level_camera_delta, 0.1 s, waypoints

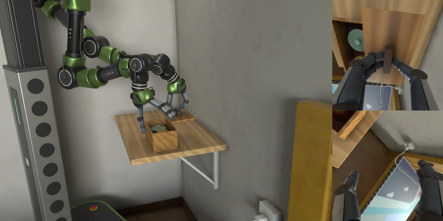R -53 344 1035, 46 86 -21, 78 -50 -37, 126, tips 0 -75 146, 12 74 147, -12 74 147. L 36 367 1275, 1 100 1, 97 -1 25, 10, tips 0 14 144, 12 -13 146, -12 -14 146. Base. Camera 515, -1 27 96, 100 5 0

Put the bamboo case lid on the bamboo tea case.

R499500500500499500500i500500500m500500500 L463499486499499501490t500481491i500516493m500516493 B500500500
